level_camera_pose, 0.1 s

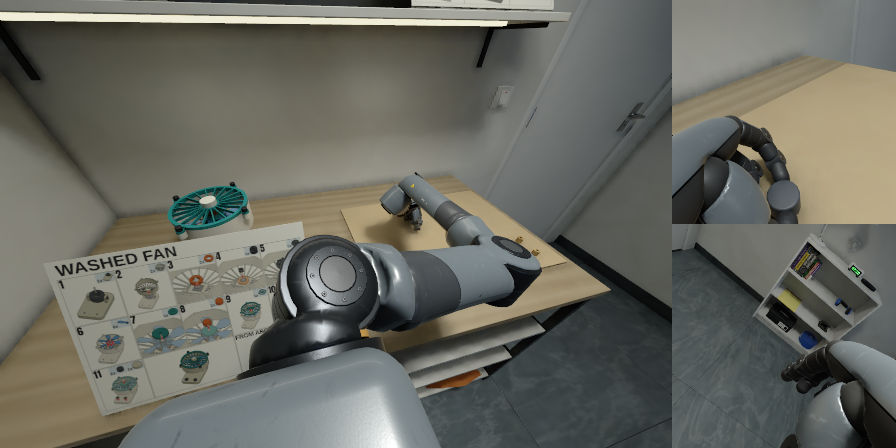R 438 279 -252, 0 100 0, 97 1 25, 96, tips 17 -13 122, 29 106 123, 6 107 125, -18 107 121. L 304 526 640, 50 86 -7, -19 3 -98, 12, tips 18 -26 108, 26 -65 109, 6 -44 68, -13 -41 60. Base. Head 76 40. Camera 546, 0 64 77, 100 0 0
R610570187500600500597501525096t500500500i500500500m500500500r500500500 L576631410550586493481503402012t500500500i500500500m500500500r500500500 B500500500 E500500

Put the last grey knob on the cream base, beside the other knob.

L569624410550586496486503401010t500499500i500503499
